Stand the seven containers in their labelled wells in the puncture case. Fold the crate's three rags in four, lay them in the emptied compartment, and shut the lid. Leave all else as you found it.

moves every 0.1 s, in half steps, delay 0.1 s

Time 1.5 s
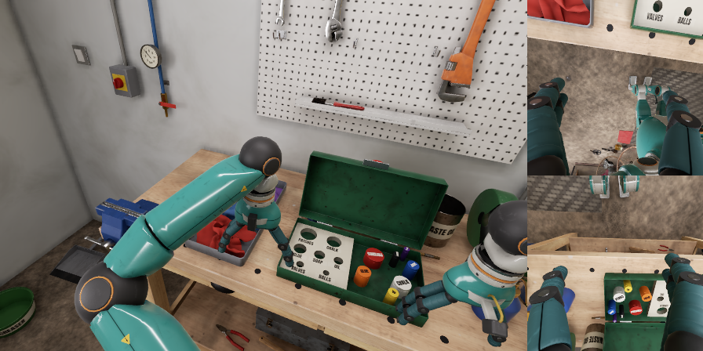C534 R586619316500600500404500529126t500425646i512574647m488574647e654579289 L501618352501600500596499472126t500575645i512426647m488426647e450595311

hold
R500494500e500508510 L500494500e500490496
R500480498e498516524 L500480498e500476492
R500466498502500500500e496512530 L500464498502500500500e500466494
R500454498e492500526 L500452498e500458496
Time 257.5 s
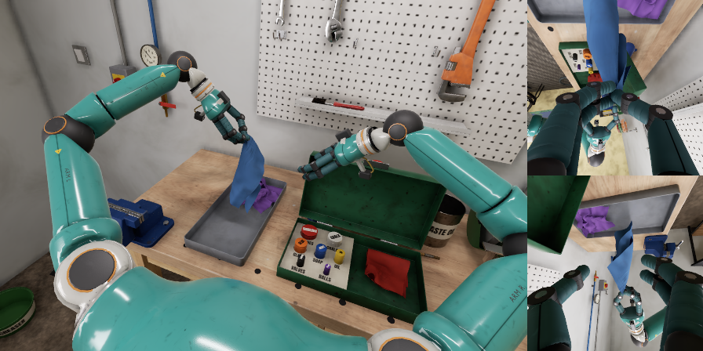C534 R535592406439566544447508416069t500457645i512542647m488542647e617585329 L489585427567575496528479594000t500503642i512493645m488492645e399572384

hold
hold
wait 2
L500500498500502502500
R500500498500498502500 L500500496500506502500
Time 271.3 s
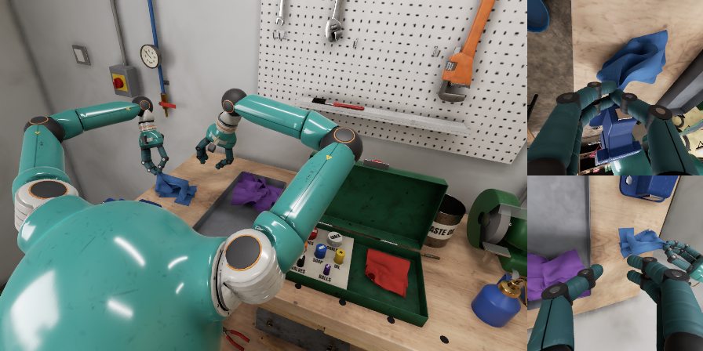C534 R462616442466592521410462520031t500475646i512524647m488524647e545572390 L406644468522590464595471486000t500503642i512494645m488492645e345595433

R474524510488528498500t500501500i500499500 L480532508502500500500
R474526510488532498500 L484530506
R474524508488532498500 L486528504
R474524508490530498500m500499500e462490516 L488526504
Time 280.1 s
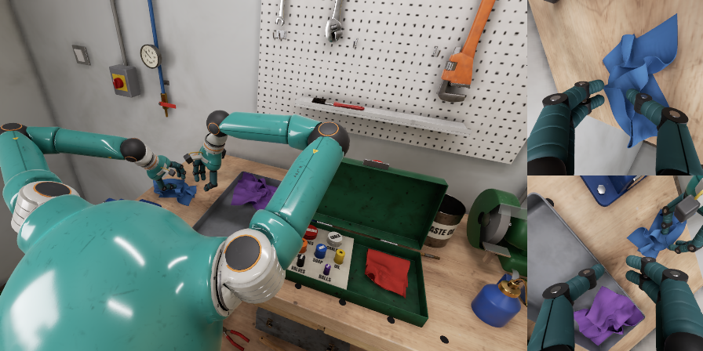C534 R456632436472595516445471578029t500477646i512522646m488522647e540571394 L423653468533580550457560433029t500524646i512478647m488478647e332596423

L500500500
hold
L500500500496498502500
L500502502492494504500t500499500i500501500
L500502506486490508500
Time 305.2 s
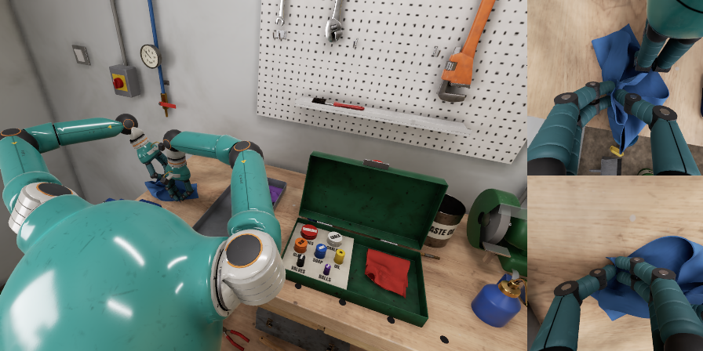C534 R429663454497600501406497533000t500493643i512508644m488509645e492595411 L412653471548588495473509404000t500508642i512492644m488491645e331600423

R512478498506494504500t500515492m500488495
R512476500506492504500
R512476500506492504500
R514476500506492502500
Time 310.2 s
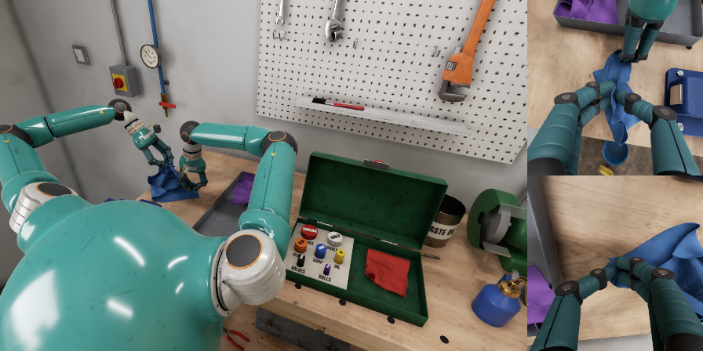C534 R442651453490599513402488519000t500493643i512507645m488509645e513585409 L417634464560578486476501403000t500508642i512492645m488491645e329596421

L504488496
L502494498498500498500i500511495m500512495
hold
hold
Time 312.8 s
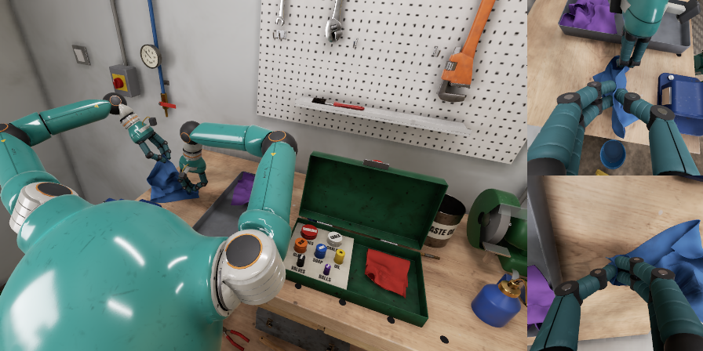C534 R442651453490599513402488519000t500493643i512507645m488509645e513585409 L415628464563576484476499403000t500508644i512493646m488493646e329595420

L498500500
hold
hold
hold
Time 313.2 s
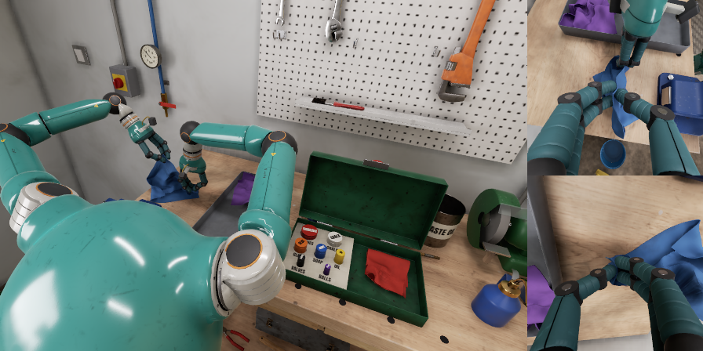C534 R443651453490599513402488519000t500493643i512507645m488509645e513585409 L415628464563576484476499403000t500508644i512493646m488493646e328595420

R500498500 L500498500t500495498i500504498m500505498
R500492500 L500496502t500488494i500510495m500510495
R502486498 L498492502502498502500t500482490i500514493m500515493
R504480498502502498500 L496490502504496502500
R506472498502502496500 L494486502504496502500
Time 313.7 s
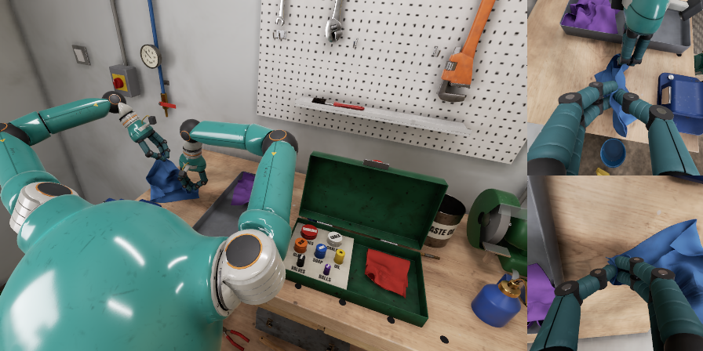C534 R443649452491599513402488519000t500493643i512507645m488509645e514584408 L415626465562577485477500403000t500505643i512495645m488495645e329595420

R506464496502502496500 L492482504502496502500
R506458496502502496500 L490480506504496502500
R508456496504502496500 L490478506504496502500
R508456496504502496500 L490476504504496502500
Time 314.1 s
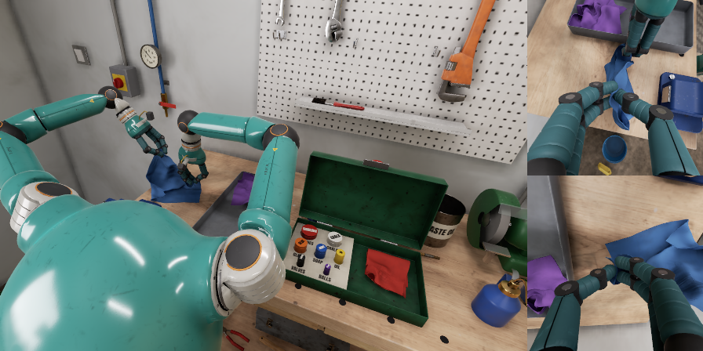C534 R444640452494599516402491520000t500493643i512507645m488509645e514580407 L413623466562578489480503402000t500505643i512496645m488495645e328593419

R508454494504502494500e498466488 L490476504506494502500
R508454496502502494500e496466488 L490478504506494504500
R506452496502502496500 L490476502504496504500e500484494
R506458496502502496500 L490478502504496502500
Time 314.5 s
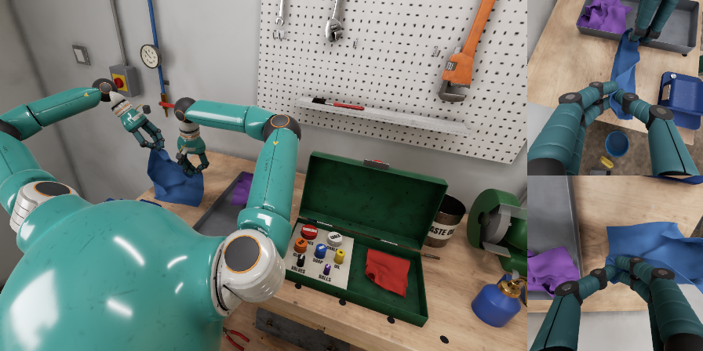C534 R446631451497598518402493521000t500493643i512507645m488509645e514573405 L411618467561579495483506402000t500505643i512496645m488495645e327590417

R506450496504502494500 L490470502506494502500
R504454494504502494500 L490474498504494502500
R502454494504502494500 L490474498504494502500
R504454494504502496500 L490474498506496504500
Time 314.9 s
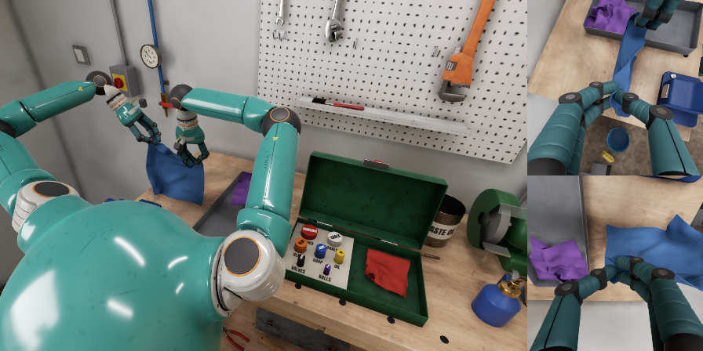C534 R447620450502598521403497523000t500493643i512507645m488509645e513567402 L408612467559581500488509401000t500505643i512496645m488496645e326587415

R502454494504502496500 L490472496506496504500
R504454494504504494500 L490470494504494502500
R502454494504502494500e486468484 L490472494504494502500
R502458494502502496500 L490474494504496502500
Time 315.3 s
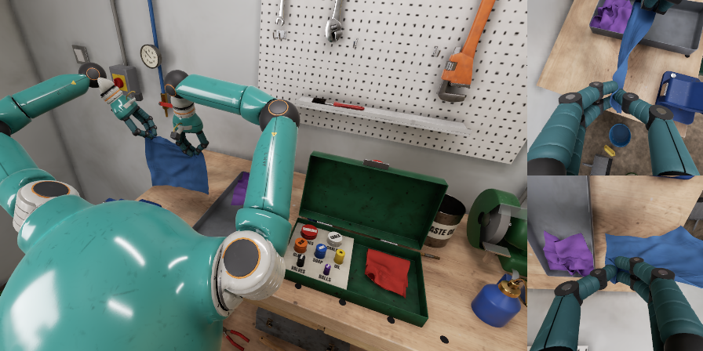C534 R448610448506597524403500525000t500493643i512507645m488509645e511562400 L406606466557582506491513401000t500505643i512496645m488496645e325585413

R502462496502502496500 L492476494504496502500
R502470496502502496500 L494482496504496502500
R502476498 L494486498
R502484498502500498500 L496490500502498502500
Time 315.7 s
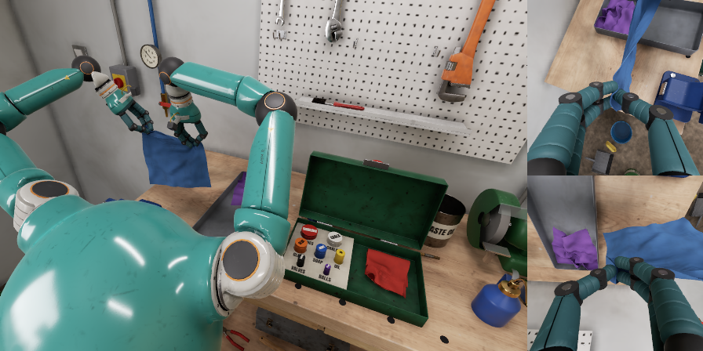C534 R448602447509596525403502526000t500493643i512507645m488509645e509557397 L405601465556582510494516401000t500505643i512496645m488496645e324583411

R500492498 L496494500
R502496500
hold
hold
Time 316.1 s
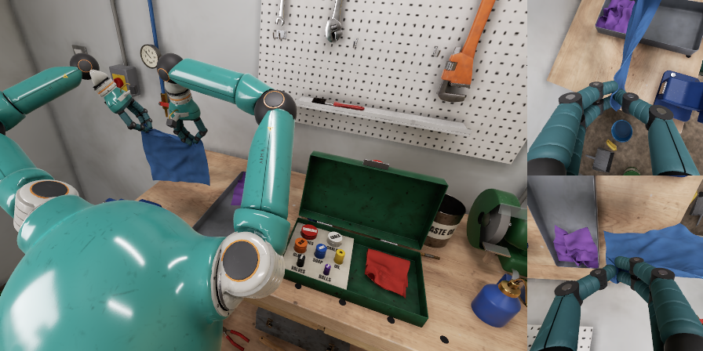C534 R448600447509596526403502525000t500493643i512507645m488509645e508556397 L404600465555583511495516402000t500505643i512496645m488496645e324583411

hold
hold
hold
hold
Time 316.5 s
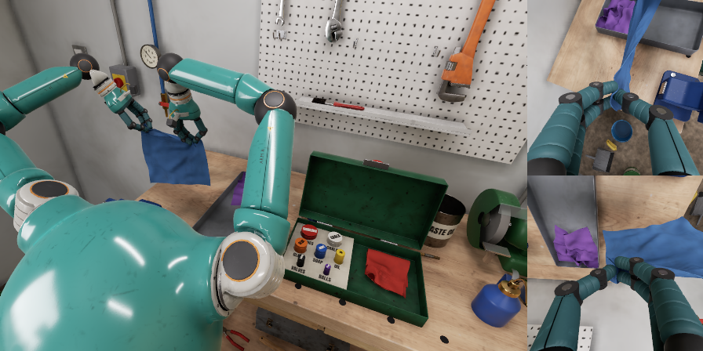C534 R448600447509596526403502525000t500493643i512507645m488509645e508556397 L404600465555583511495516402000t500505643i512496645m488496645e324583411

hold
hold
hold
hold
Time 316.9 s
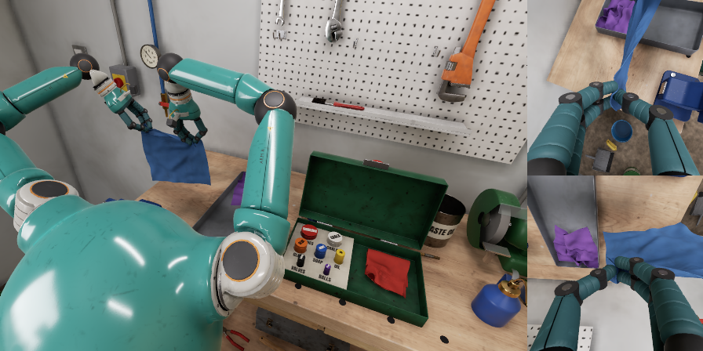C534 R448600447509596526403502525000t500493643i512507645m488509645e508556397 L404600465555583511495516402000t500505643i512496645m488496645e324583411

hold
hold
hold
hold
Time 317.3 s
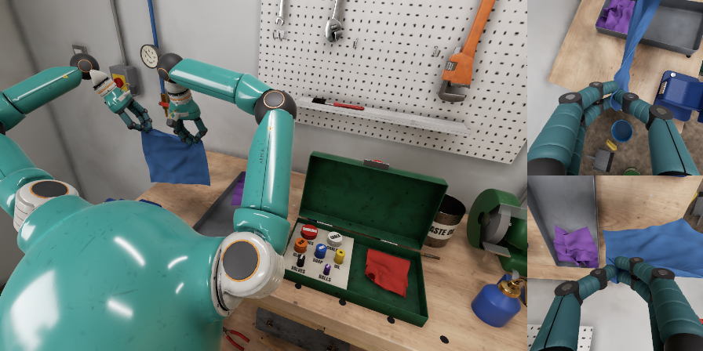C534 R448600447509596526403502525000t500493643i512507645m488509645e508556397 L404600465555583511495516402000t500505643i512496645m488496645e324583411

hold
hold
hold
hold
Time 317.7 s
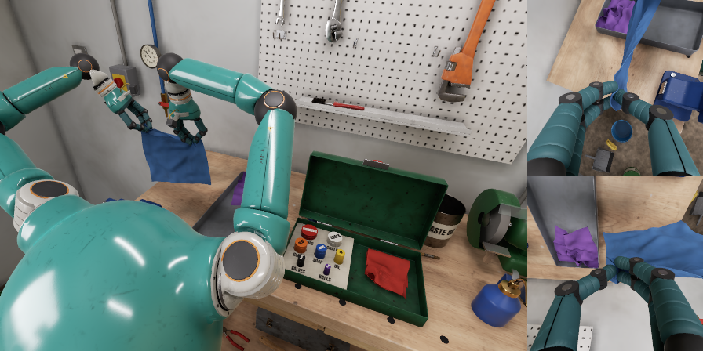C534 R448600447509596526403502525000t500493643i512507645m488509645e508556397 L404600465555583511495516402000t500505643i512496645m488496645e324583411

hold
hold
hold
hold
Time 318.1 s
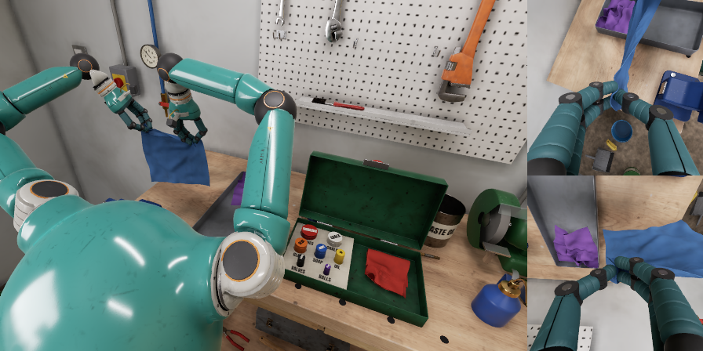C534 R448600447509596526403502525000t500493643i512507645m488509645e508556397 L404600465555583511495516402000t500505643i512496645m488496645e324583411

hold
hold
hold
hold
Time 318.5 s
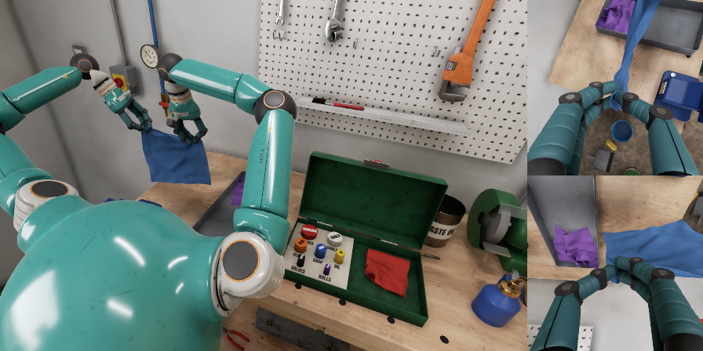C534 R448600447509596526403502525000t500493643i512507645m488509645e508556397 L404600465555583511495516402000t500505643i512496645m488496645e324583411

hold
R500504500 L500504500
R500508500 L500508500
R502516500 L498514500
R502522498 L498520498
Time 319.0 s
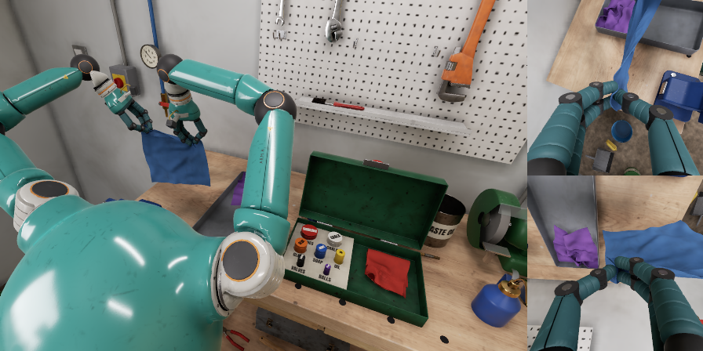C534 R448600447509596526403502525000t500493643i512507645m488509645e508556397 L404600465555583511495516402000t500505643i512496645m488496645e324583411

R500528498 L498528498
R500534502 L498534500
R502540506 L502540506
R506542512 L504542512
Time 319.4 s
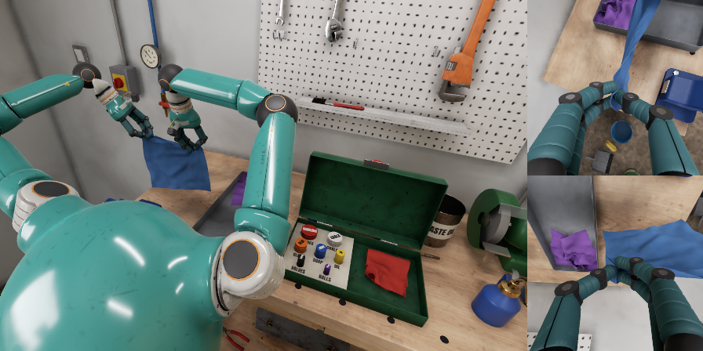C534 R448607447509596526403502526000t500493643i512507645m488509645e509559398 L404607464555583511495516401000t500505643i512496645m488496645e323584409

R508540520e500512508 L508538518
R510536526e500516510 L510536524
R512530528e502518510 L510532528
R512530530 L510530532
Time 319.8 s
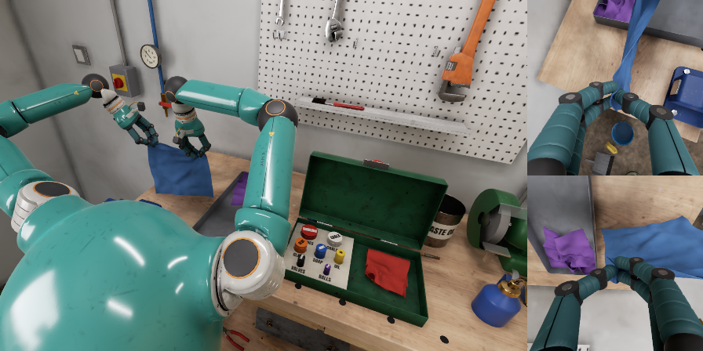C534 R450615452510596526403503526000t500493643i512507645m488509645e510562400 L406615469555583511495516401000t500505643i512496645m488496645e323586411

R512530532 L510530532
R512528532 L512528530
R512528532 L512528530
R514528532 L510528532
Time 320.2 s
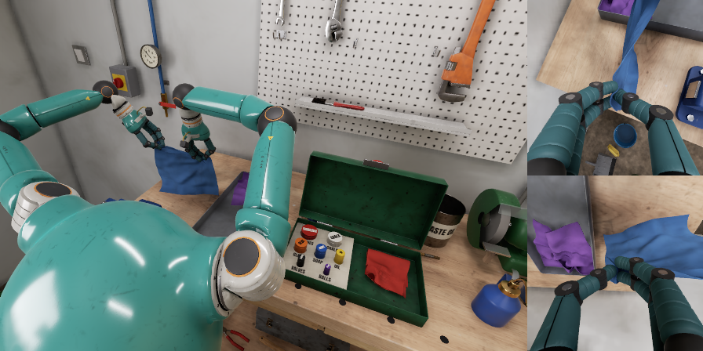C534 R453622459509596526403503526000t500493643i512507645m488509645e510567403 L409622476555583510495516401000t500505643i512496645m488496645e326590416

R514526532 L510528532e516510522
R512528532 L512528532
R512526532 L512526532
R512526532 L512528532
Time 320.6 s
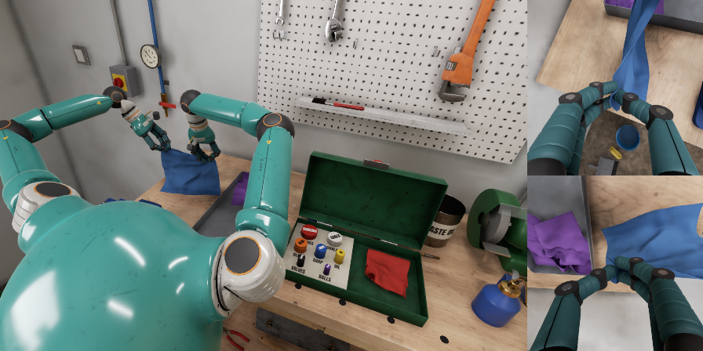C534 R455628466509596526403503526000t500493643i512507645m488509645e510572405 L411628483555583510495516401000t500505643i512496645m488496645e330593421

R512528532 L512528532
R512528532 L510526530
R514526532e490514506 L510526530
R512526532 L512528532
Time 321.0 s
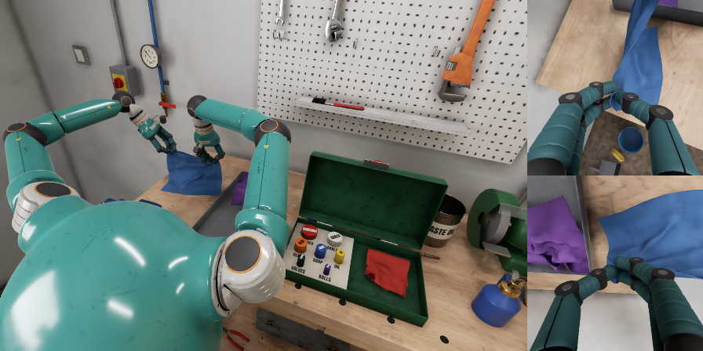C534 R458634473509596526403503526000t500493643i512507645m488509645e508577407 L414634490555583510495516401000t500505643i512496645m488496645e335597426

R512528532 L512528532
R514530532 L512528532
R512524530 L512522530
R510522526 L510522526
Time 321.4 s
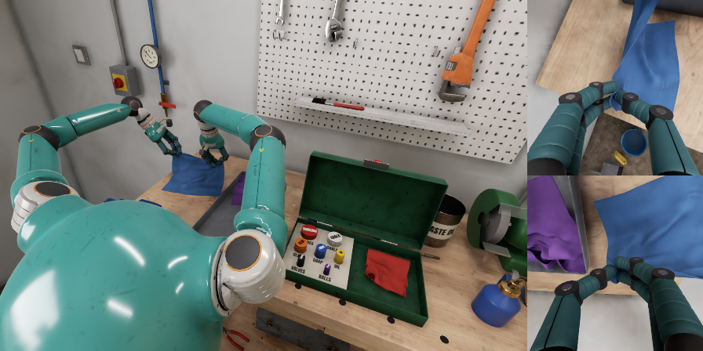C534 R461640480509596526403502525000t500493643i512507645m488509645e506582409 L417640497555583510495516401000t500505643i512496645m488496645e340601431

R508516520 L506518520
R506514516 L504514516
R504510512 L504510510
R502504508 L502506506
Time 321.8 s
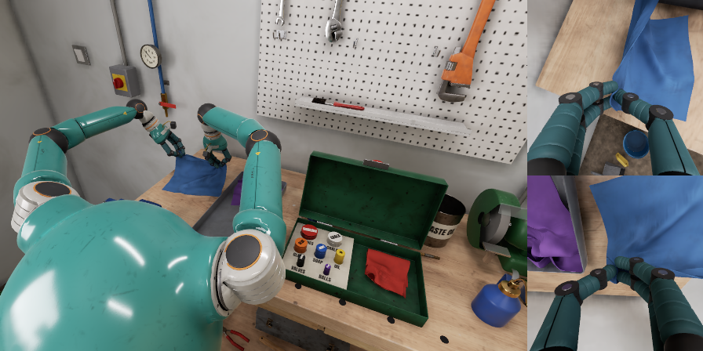C534 R462643485509596526403502526000t500493643i512507645m488509645e503586410 L418644501556583510495516401000t500505643i512496645m488496645e344604434

hold
R500500500
hold
R502500500
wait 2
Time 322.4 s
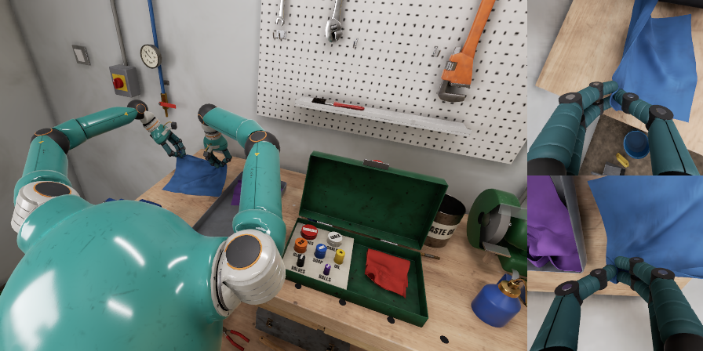C534 R463644485509596526403502526000t500493643i512507645m488509645e502586410 L419644502556583510495516401000t500505643i512496645m488496645e345604434

R500500502 L500500500500500502500
R502500506498500498500
R502502514498496498500 L498500502498498502500
R502502520500494498500 L496500502496494502500
R502502526500492498500 L496500500496494504500
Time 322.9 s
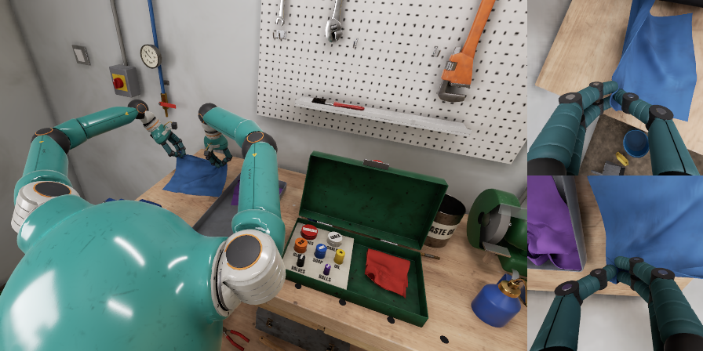C534 R463644487510596525403503524000t500493643i512507645m488509645e500588410 L419644502554583510495515401000t500505643i512496645m488496645e346604435

R504502532500490498500 L496500500496494506500
R502502534500490498500 L496500500494492504500
R502502530500492496500 L496500500494492504500
R504502518e420526488 L496500498496494504500
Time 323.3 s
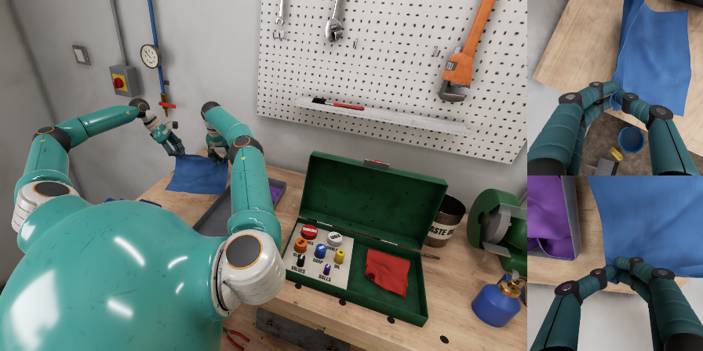C534 R463644493509596526402504517000t500493643i512507645m488509645e490592410 L418644502551585510500512401000t500505643i512496645m488496645e346603435

Re462512492
hold
R502500500500500500500
hold
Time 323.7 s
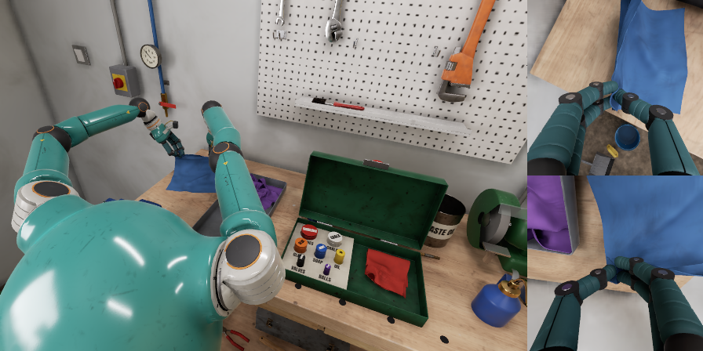C534 R464644495510596526401506515000t500493643i512507645m488509645e479595409 L417644502550586510503510401000t500505643i512496645m488496645e347602435

hold
hold
L498500498
R502500498500500498500e516494504 L498500494
R502500494498498498500e526492506 L498500488498498500500
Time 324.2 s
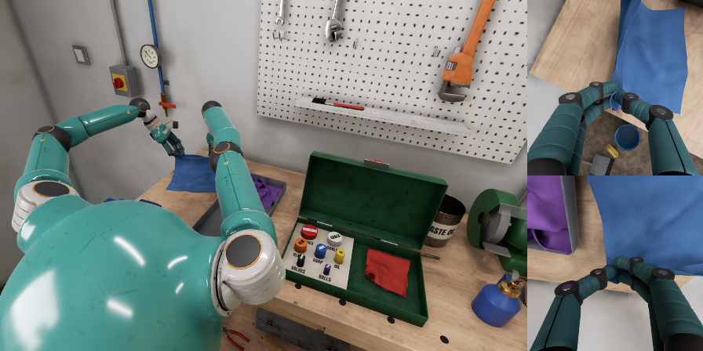C534 R464644495509596526401506515000t500493643i512507645m488510645e479595409 L417645502550586510503510401000t500505643i512496645m488496645e346602435

R502500492498496498500e526492506 L498500482498498502500
R500502490496496496500e518492502 L498500476498498502500
R502502486496496494500e518490502 L498500472498496502500
R500506482494494494500e522494502 L496502468496496502500
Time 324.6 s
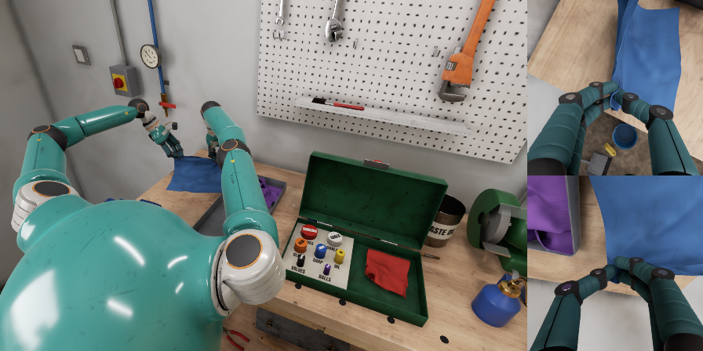C534 R464644494511596525401508512000t500493643i512507645m488510645e484593410 L417644498549587510504509400000t500505643i512496645m488496645e344602433

R502500484496494496500 L496498468498496502500
R502512480494494496500 L496512464
R502508478496496496500 L496508468498498502500
R500512476498498496500 L496510468
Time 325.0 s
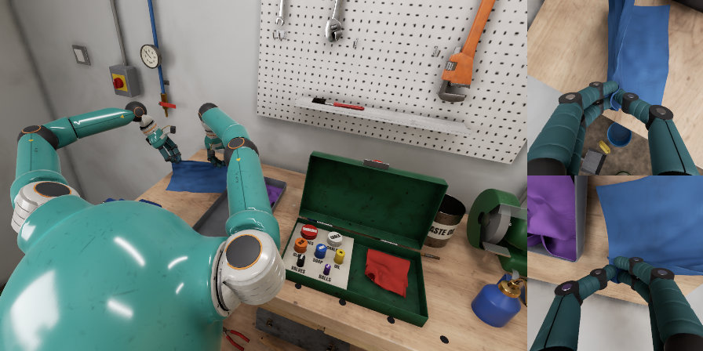C534 R463646490513597522401512507000t500493643i512507645m488510645e489592410 L417646491547588510507507400000t500505643i512496645m488496645e339601430

R502514474498500498500 L496514468
R502516474 L496516468
R502518472 L498518470
R502520472 L498520472
